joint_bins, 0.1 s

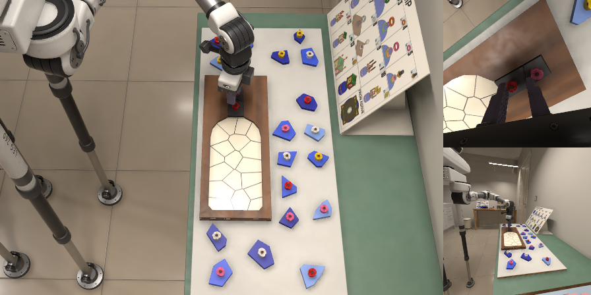R joints -78 98 102 125 90 76 148, 612 113 74, -1 0 -100, 25 97 0, 28. Torso joints 620. Base. Camera 680 -727 1246, -6 50 -86, 99 11 0

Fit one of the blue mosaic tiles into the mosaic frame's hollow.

118 129 129 127 127 127 129 66 128 128 128 128
